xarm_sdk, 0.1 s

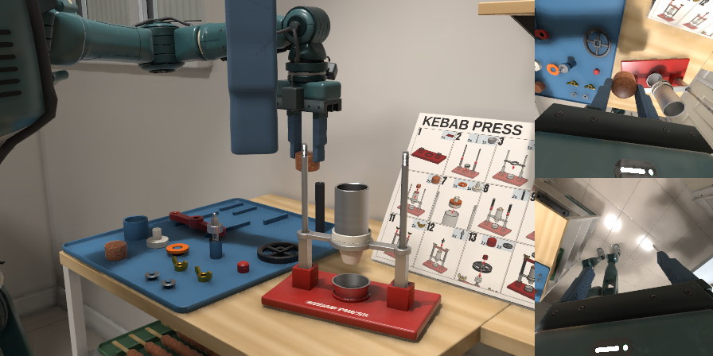R 378 -325 383, 0 0 -100, 0 -100 0, 110. L 471 341 224, 0 0 -100, 68 -73 0, 41. Base. Camera 376 -652 425, 3 97 -24, 100 -3 -2
right.set_servo_cartesian([377.7, -325.0, 383.0, 179.9, 0.0, -0.1])
right.set_gripper_position(850)
left.set_servo_cartesian([470.7, 340.6, 223.9, 179.9, 0.3, 42.9])
left.set_gripper_position(313)
base.move(0.0, 0.0, 0.0)

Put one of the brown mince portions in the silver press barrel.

right.set_servo_cartesian([377.6, -325.1, 382.9, 180.0, 0.0, -0.1])
left.set_servo_cartesian([494.6, 286.8, 234.9, 179.9, 0.1, 42.0])
left.set_gripper_position(277)
